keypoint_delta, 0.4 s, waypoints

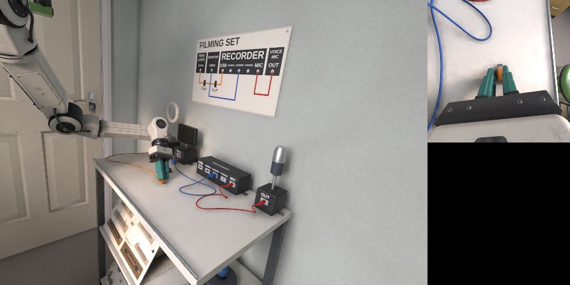R -164 359 754, 28 79 -55, -58 -32 -75, 19. Base. Camera 383, 3 25 97, 99 -12 0

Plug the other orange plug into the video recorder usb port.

R489499495504501506503505506 B500500500
